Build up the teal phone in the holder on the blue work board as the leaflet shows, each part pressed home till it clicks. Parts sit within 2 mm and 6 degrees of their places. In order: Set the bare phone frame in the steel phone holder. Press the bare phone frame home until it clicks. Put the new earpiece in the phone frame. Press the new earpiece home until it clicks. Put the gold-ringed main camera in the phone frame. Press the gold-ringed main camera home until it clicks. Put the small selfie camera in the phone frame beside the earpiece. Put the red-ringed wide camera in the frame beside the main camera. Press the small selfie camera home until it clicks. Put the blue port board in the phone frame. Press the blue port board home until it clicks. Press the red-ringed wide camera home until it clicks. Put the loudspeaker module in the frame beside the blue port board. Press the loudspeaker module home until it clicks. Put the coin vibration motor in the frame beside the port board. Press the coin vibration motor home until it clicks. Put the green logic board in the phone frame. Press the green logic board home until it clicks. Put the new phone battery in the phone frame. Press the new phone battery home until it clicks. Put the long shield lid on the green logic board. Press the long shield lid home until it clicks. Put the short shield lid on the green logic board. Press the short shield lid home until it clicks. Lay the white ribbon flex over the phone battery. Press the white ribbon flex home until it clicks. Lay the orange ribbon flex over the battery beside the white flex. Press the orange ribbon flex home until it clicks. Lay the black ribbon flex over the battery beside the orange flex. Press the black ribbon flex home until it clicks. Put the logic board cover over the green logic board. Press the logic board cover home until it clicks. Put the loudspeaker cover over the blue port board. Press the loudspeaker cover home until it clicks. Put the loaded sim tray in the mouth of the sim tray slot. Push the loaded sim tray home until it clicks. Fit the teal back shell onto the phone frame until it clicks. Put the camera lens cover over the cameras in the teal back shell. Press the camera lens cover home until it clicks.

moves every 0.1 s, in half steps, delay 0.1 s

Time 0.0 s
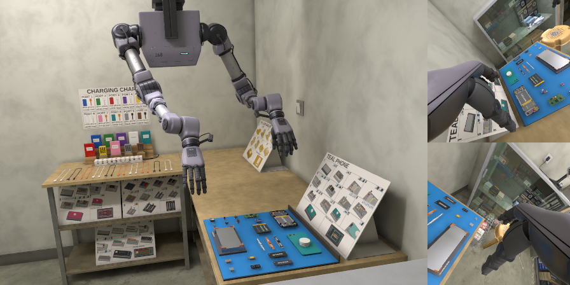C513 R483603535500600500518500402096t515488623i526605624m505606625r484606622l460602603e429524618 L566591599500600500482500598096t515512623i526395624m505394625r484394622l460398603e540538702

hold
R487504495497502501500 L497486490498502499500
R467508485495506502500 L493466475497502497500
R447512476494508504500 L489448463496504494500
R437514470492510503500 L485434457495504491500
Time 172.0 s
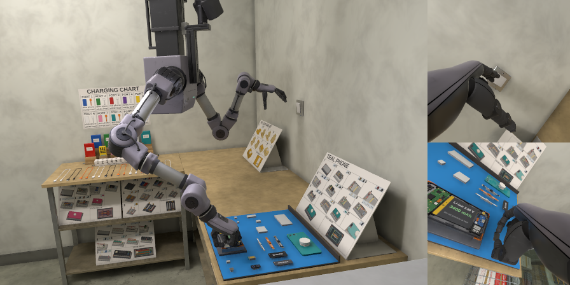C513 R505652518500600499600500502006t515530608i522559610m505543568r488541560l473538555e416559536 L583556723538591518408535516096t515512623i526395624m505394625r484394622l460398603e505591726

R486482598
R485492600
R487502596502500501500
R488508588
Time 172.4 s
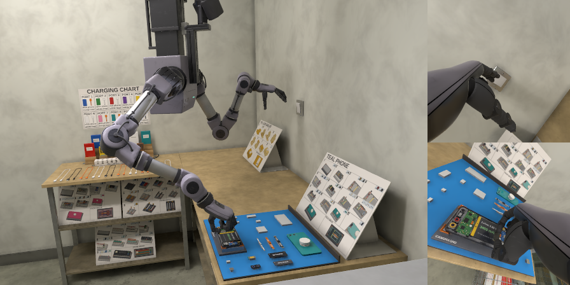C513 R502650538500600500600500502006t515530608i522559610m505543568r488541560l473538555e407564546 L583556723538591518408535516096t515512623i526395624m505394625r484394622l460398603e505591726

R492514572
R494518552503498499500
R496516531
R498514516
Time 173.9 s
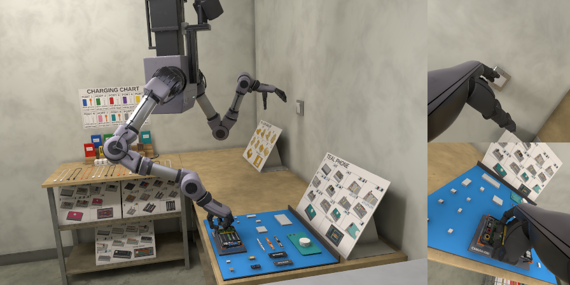C513 R501657551500600502600500502006t515530608i522559610m505543568r488541560l473538555e404575562 L583556723538591518408535516096t515512623i526395624m505394625r484394622l460398603e505591726

hold
R500504500
Rt500501500i500499500
Rt500499500i500501500
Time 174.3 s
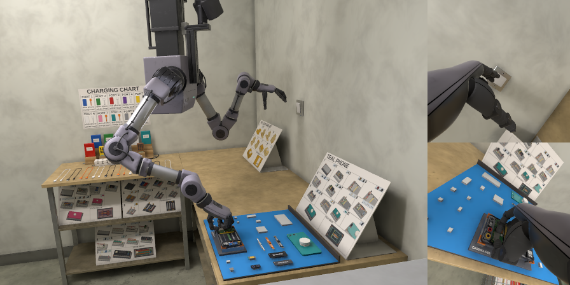C513 R501658551500600502600500502006t515530609i522559610m505543568r488541560l473538555e404575562 L583556723538591518408535516096t515512623i526395624m505394625r484394622l460398603e505591726

hold
Ri500502500
Rt500498500i500503501
Rt500496500i500505501
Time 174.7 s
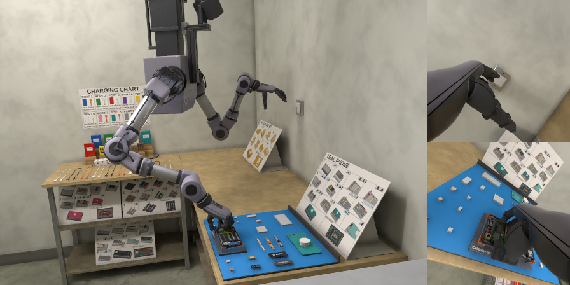C513 R501658551500600502600500502008t515529609i522560609m505543568r488541560l473538555e404575562 L583556723538591518408535516096t515512623i526395624m505394625r484394622l460398603e505591726

Rt500497500i500505501
Rt500499500i500505501
hold
R500500500i500503501
R500494500
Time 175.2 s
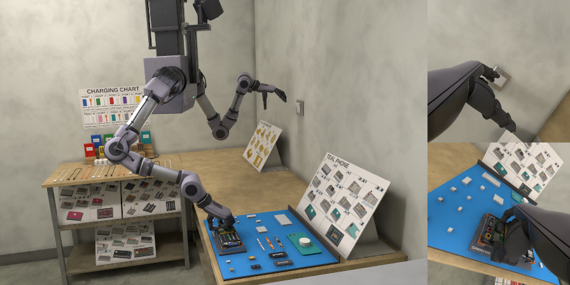C513 R501658551500600502600500502012t515527609i522564610m505543568r488541560l473538555e404575562 L583556723538591518408535516096t515512623i526395624m505394625r484394622l460398603e505591726

R500488500t500503500i500499500m500500506r500499506l500499504
R499486493497504501500t500506500i499494499
R496488488496508500500
R497494490i499494500r500500501
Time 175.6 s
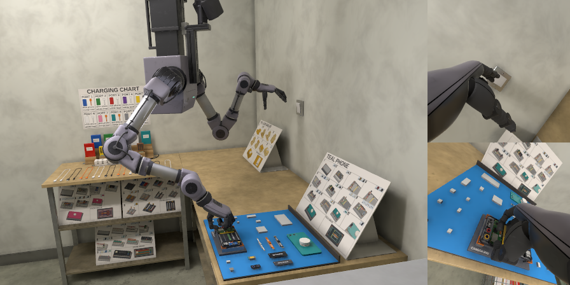C513 R501655550500600501600500500007t515531609i522562610m505543574r489540566l473538559e403573561 L583556723538591518408535516096t515512623i526395624m505394625r484394622l460398603e505591726

R500498496500504500500i499495500
Rt500501500i499495500
Rt500503500i499495500
Rt500504500i499495500
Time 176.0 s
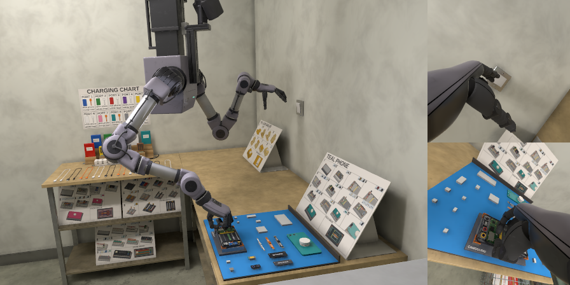C513 R501655549500600500600500498002t515533609i522555610m505543574r489540566l473538559e403573561 L583556723538591518408535516096t515512623i526395624m505394625r484394622l460398603e505591726

Rt500504500i499495500
R499500502t500504500
R499504508t500504500
R500510515t500505500
